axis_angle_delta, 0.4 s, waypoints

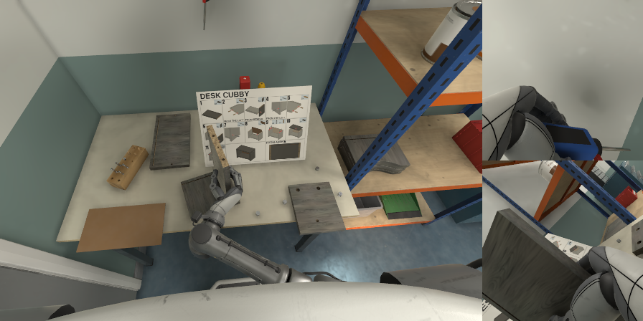R 513 20 954, 98 20 -3, 21 -98 3, 21, tips 15 29 133, 26 66 135, 7 66 135, -12 65 132. L 809 14 1396, 27 60 -75, -96 21 -18, 35, tips 14 -24 133, 24 -75 136, 6 -75 136, -12 -72 131. Base. Head -5 56. Camera 127 -6 1585, 55 -5 -83, -9 -100 0

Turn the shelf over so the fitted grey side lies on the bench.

right position: 0.0 0.0 0.0; gripper: 4.5; thumb: -0.1 -0.9 0.0; index: -0.1 1.6 0.0; middle: -0.1 1.6 0.0; ring: 0.0 1.6 -0.1
left position: 0.0 0.0 0.1; rotation: 1.00 -0.05 -0.02 0.1; gripper: 2.0; thumb: 1.1 -5.9 -3.4; index: -0.3 3.7 -1.6; middle: 0.0 2.0 -0.7; ring: 0.1 0.9 -0.3
base: 0.0 0.0 0.0
